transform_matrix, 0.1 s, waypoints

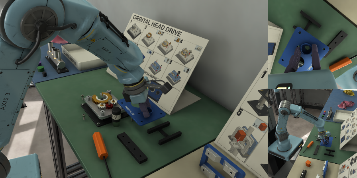R 517 68 94, 34 -18 -92, -55 -83 -4, 31. Base. Camera 221 -458 542, 36 77 -52, 92 -40 5
matrix: 0.763 -0.548 0.343 0.517 -0.521 -0.835 -0.176 0.068 0.383 -0.044 -0.923 0.094; gripper: 0.031
base: 0.000 0.000 0.000

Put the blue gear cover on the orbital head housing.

matrix: 0.759 -0.550 0.348 0.464 -0.514 -0.834 -0.200 0.148 0.400 -0.027 -0.916 0.117; gripper: 0.000
